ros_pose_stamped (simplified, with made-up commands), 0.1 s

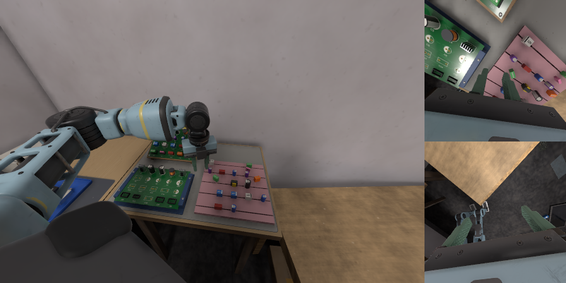R 341 -363 218, 0 0 -100, 0 -100 0, 110. L 494 284 79, 0 1 -100, 73 -69 0, 32. Base. Head 32 36. Camera 196 46 472, 69 43 -59, 53 -85 0
right_pose: {position: {x: 0.3409, y: -0.3631, z: 0.2185}, orientation: {x: 1.000, y: 0.000, z: 0.000, w: 0.000}}
right_gripper: {position: 0.1100}
left_pose: {position: {x: 0.4938, y: 0.2844, z: 0.0788}, orientation: {x: -0.919, y: -0.395, z: -0.001, w: 0.002}}
left_gripper: {position: 0.0323}
base: {forward: 0.0000, left: 0.0000, turn_left: 0.000}
head: {pan: 0.559, tilt: 0.630}

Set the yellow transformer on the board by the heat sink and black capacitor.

right_pose: {position: {x: 0.3410, y: -0.3631, z: 0.2184}, orientation: {x: 1.000, y: 0.000, z: 0.000, w: 0.000}}
left_pose: {position: {x: 0.5055, y: 0.2563, z: 0.0788}, orientation: {x: -0.984, y: -0.178, z: -0.002, w: 0.002}}
base: {forward: -0.0002, left: -0.0001, turn_left: 0.000}
head: {pan: 0.557, tilt: 0.630}
